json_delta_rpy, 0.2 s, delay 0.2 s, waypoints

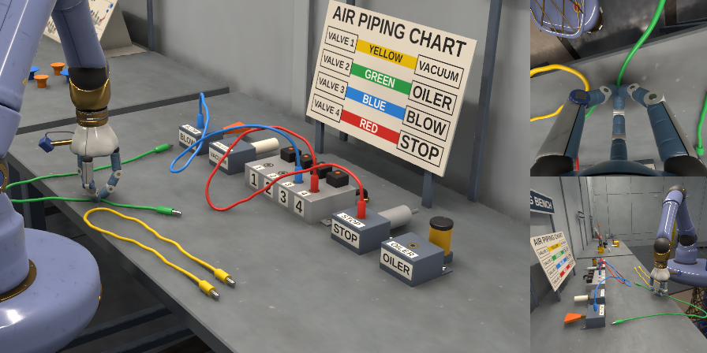R 225 406 14, 0 0 -100, 34 94 0, 1, tips 0 -10 146, 7 3 146, -6 4 145. Base. Camera 272 -1147 714, 17 90 -40, 98 -18 1

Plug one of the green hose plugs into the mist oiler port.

{"arm": {"position": {"x": -0.4, "y": 0.6, "z": 0.0}, "rotation": {"roll": 0.1, "pitch": 0.1, "yaw": 0.9}, "grip": 0.03, "thumb": {"thumb_x": 0.0, "thumb_y": -3.4, "thumb_z": -0.5}, "index": {"index_x": 3.1, "index_y": 2.2, "index_z": -0.5}, "middle": {"middle_x": -5.0, "middle_y": 2.1, "middle_z": 0.6}}, "base": {"forward": 0.1, "left": -0.4, "turn_left": 0.0}}
